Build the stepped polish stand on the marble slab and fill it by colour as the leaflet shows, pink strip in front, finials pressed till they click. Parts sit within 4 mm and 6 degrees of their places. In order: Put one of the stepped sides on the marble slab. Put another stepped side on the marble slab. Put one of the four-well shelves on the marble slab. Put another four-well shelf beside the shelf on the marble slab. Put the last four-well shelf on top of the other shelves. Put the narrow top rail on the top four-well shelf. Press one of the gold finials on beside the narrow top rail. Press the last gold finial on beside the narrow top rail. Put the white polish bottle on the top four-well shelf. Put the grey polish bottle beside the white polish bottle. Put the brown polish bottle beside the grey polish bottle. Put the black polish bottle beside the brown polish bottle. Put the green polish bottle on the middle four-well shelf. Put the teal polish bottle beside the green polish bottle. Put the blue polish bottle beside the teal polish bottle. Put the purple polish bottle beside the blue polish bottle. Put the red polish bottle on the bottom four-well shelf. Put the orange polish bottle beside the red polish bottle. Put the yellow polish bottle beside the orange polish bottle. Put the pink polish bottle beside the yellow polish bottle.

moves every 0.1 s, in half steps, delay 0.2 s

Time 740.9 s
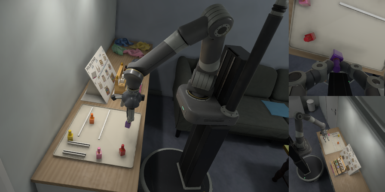C534 R505677463499600504483496598009t500482675i530604673m500514677r470601674e575539454

R499490617500496500500r500497501
R496490616503496500500
R496490616503496500500
R499490617503496500500m500481492r500498501
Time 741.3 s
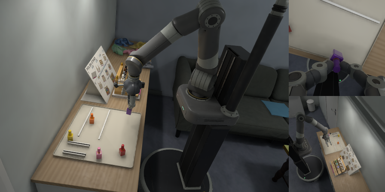C534 R504675492499600504479496598009t500482675i530607671m500514677r470597676e571536466

R499490617502496499500
R499488617500496500500
R496490616501496502500
R498490618503496500500e461512531
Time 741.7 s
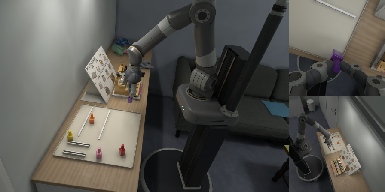C534 R504673515499600504476496597009t500482675i530607671m500515677r470595676e565536476

R498490618503496500500e458514534
R498490615503494500500
R499490617
R499490617500496500500
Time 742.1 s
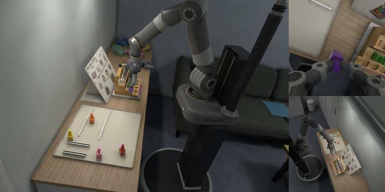C534 R504671544499600504472495596009t500482675i530607671m500515677r470595677e556538485

R498488615500496500500
R498488615501496502500
R499490617501496502500
R498490618501496502500
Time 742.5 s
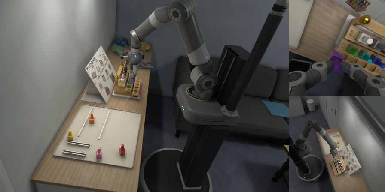C534 R503669567499600504469496595009t500482675i530607671m500515677r470595677e547543498

R496492616501496502500
R499496617
R500514611501498502500e468550572
R498536602501496502500
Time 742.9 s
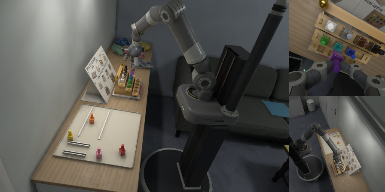C534 R503667596499600504466496594009t500482675i530607671m500515677r470595677e540552514

R499564575
R499578547
R499568521504498502500
R499548506
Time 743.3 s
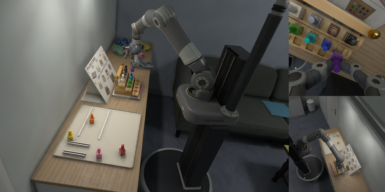C534 R503677612499600503464497593009t500482675i530607671m500515677r470595677e533565529

R499524498
hold
hold
hold
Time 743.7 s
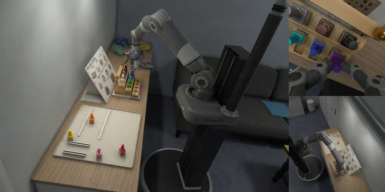C534 R503686614498600505463495593009t500482675i530607671m500515677r470595677e532567530

hold
hold
R499504498500498497500
R497510497501496494500
R497514497
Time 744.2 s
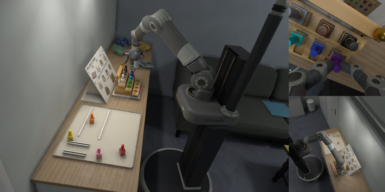C534 R503686614498600505463495593009t500482675i530607671m500515677r470595677e532568530

R500512500
R501512502
R500512500
R499508498
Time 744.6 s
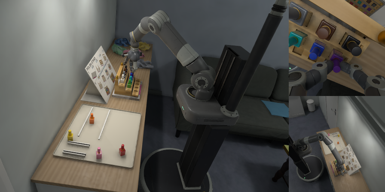C534 R502689614500600505462495592009t500482675i530607671m500515677r470595677e530570530

hold
hold
Rt500507498m500490497
R500498500t500501500i500501500m500499500
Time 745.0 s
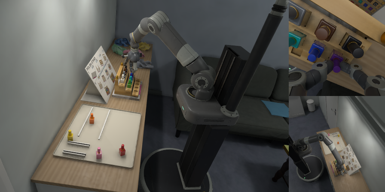C534 R502690614500600505462495592009t500482675i530607671m500515677r470595677e530570531

Rt500498500m500501500
R500494500t500497500m500502500
R500480500t500496499m500503499
R502460496i500499501m500503499
R501436476t500498500i500500501
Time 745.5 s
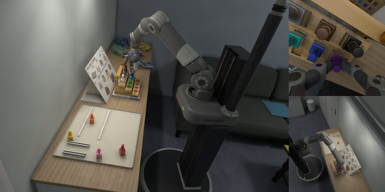C534 R502689614500600505462495592014t500479675i530607671m500517678r470595677e531569530

R499426452i500507495m500503500r500514493
R499448416499498498500t500499501i500512491m500503501r500519490
R499480388t500499501r500517490e517450419
R499500378t500499501i500508494r500512491e517456417
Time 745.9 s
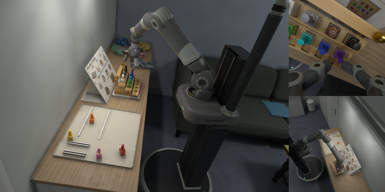C534 R502676606499600506461495592020t500477675i530609670m500520677r470602674e535558520

R499508375t500499500i500505496r500509493e520462422
R499512375i500505496r500511491e523466427
R499512375498500501500i500505495e527470429
R500512376i500505495
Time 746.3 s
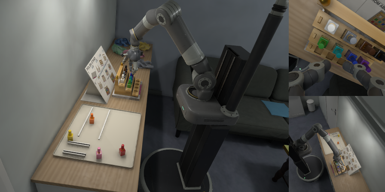C534 R502676579500600505461495592023t500476676i530619662m500522678r470618663e540549502

R500512376499498498500i500505496
R499512378i500505496r500501499
R497512376
R499512375i500502498m500501500
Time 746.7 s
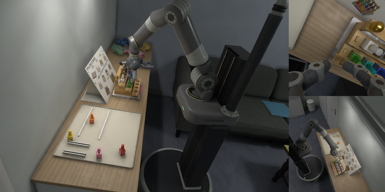C534 R502679552499600505460495592023t500476676i530622660m500522678r470624658e548543487

R500510376
R499512378498498501500
R499512378
R500512376i500503497
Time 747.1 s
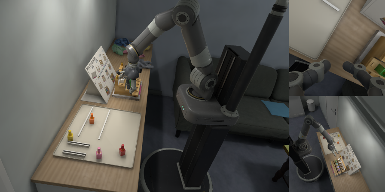C534 R501682521499600505460495591024t500476676i530623659m500523678r470625657e555540475

R500510376
R500510376e524506444
R499512378e523508443
R499512378e521510447
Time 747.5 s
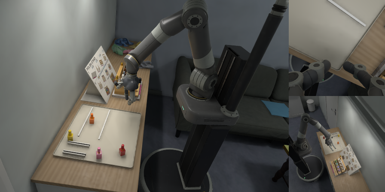C534 R501684497499600505460495591024t500476676i530622659m500523678r470625657e561540463

R499512378e523512448
R500512376498498501500e524516447
R500510376e524518447
R500510376e521522447
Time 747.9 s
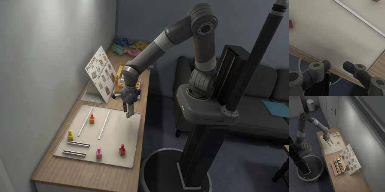C534 R501686469499600505459495591024t500476676i530622659m500523678r470625657e567544450

R498514380e518526446
R499522390e510532448
R500530408e503532453
R500538443e494530467
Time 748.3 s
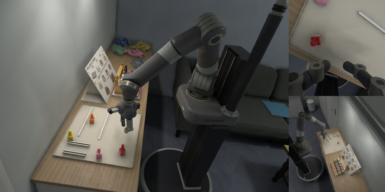C534 R501690439498600506459494591024t500476676i530622659m500523678r470625657e571550437

R501538479e485522481
R500524497e488510494
Re494500502
hold
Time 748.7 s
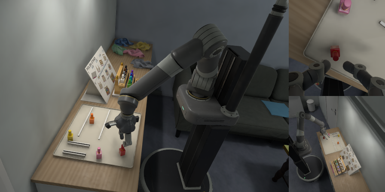C534 R501697431498600505459495591024t500475676i530622659m500523678r470625657e569555432

hold
R498520501498498501500
R498538501
R498540501
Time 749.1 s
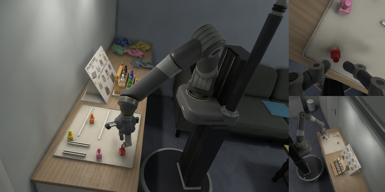C534 R501699431498600504458495591024t500475676i530622659m500523678r470625657e568556432

R500532500
R501518502
hold
R500500500
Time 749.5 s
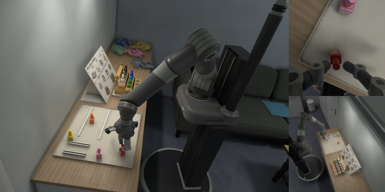C534 R501706431498600504458495591024t500475676i530622659m500523678r470625657e564560430

hold
Rt500504500i500502498m500496500
Rm500495500
R500502500t500504500
Rt500504500i500503497m500495500
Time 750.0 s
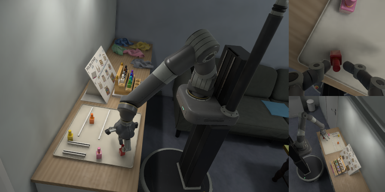C534 R501706431498600504458495591019t500478676i530622660m500520678r470625657e564560430

Rt500504500m500495500
Rt500504500m500495500
Rt500502499m500496498
Rt500507497i500501499m500488495r500495504
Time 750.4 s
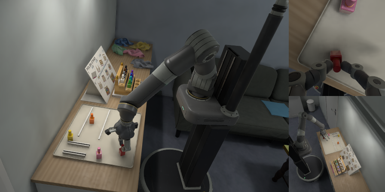C534 R501707431498600504458495591012t500481676i530621660m500516679r470625657e564560430

R501498502t500512495i500497502m500481491r500493506
R501482502t500513494i500493505m500479490r500493506
R501464507499502498500t500514495i500493505m500479491r500492506
R503462539500504500500i500496503r500492506
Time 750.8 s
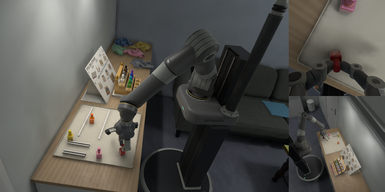C534 R501704432498600504458495591009t500482675i530612667m500515677r470618663e564559430

R505472576500506500500t500513495i500499501r500492506
R506478600500510500500r500492505
R508482609500510500500i500501499r500492505e488472546
R511484612500512500500r500492505
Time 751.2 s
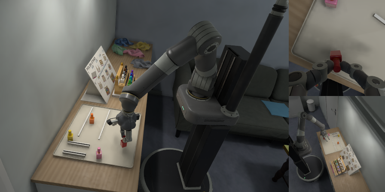C534 R502698446498600504463496593009t500482675i530608670m500515678r470610669e565552439

R509484613502512499500r500492505
R509484613502514499500i500497502
R509484613502514499500i500495503r500497501
R509484613502514499500
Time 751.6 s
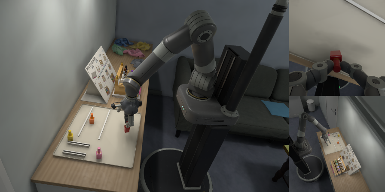C534 R504695471498600504472496596009t500482675i530608670m500515678r470600674e561546450

R509484613502516499500i500498501r500499500
R508484612500516500500i500498501r500497501
R511484612501516502500
R510484611503516500500i500498501r500496502
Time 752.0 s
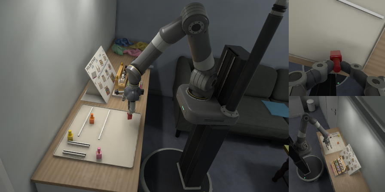C534 R507691499499600503485496599009t500482675i530603673m500515678r470598675e557543463

R508484612502516499500
R509484613502514499500
R509484613502514499500i500498501r500499500
R511484612502516499500e470510540
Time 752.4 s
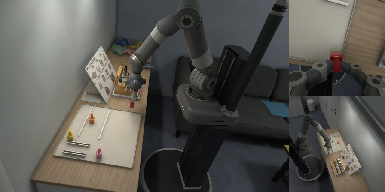C534 R509688521499600504495496600009t500482675i530602674m500515678r470595676e553542474

R509484613503516500500e470512542
R508484612501514502500e472514548
R511486612500512500500
R509488613502512499500
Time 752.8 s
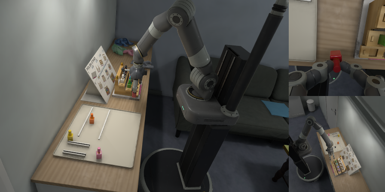C534 R511684549500600504508496600009t500482675i530600674m500515678r470594676e546544484

R508496609503512500500
R508522589501510502500
R507548566501508502500
R503554536
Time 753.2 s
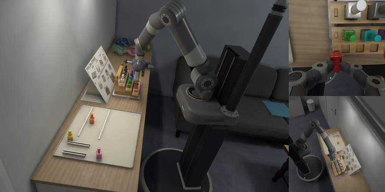C534 R513686571501600504516496599009t500482675i530600674m500515678r470594676e538550498

R500542513
R500522500
hold
R500500497500502500500
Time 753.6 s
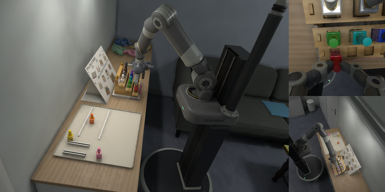C534 R513694575500600505517495598009t500482675i530600674m500515678r470594676e533556504

hold
hold
R499506498502500499500
R497514497502500496500
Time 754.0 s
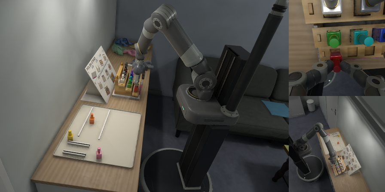C534 R513694574501600505518495598009t500482675i530600674m500515678r470594676e533556504

R497516497
R499512498
R503512500
R503512500
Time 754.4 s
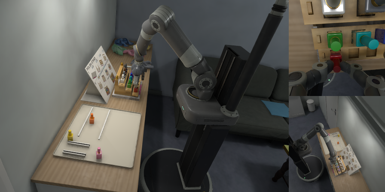C534 R513697574502600505518494598009t500482675i530600674m500515678r470594676e531558503

R500508500
hold
hold
Rt500510496i500499500m500484493
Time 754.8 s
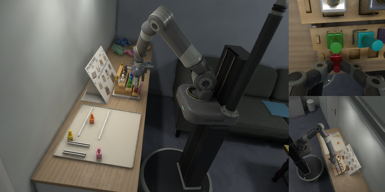C534 R513699574502600505518494598009t500482675i530600674m500515678r470594676e530559504

R500498500t500503499m500495498
Rt500499500i500501500m500501500
R500494500t500498500i500501500m500502500
R500478500t500497500m500503500
R499458498t500496500m500503500
R493432488500502500500t500495500i500512493m500505500r500514493
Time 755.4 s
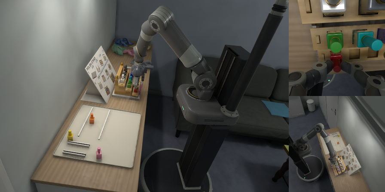C534 R513698574502600505518494598014t500480676i530601674m500517678r470594676e531557503

R481414474500504500500t500497500i500513491r500517491
R463422448500504500500t500498500i500512492r500517490
R443446423499504498500i500512490r500516489
R430478407499504498500i500514489r500514490
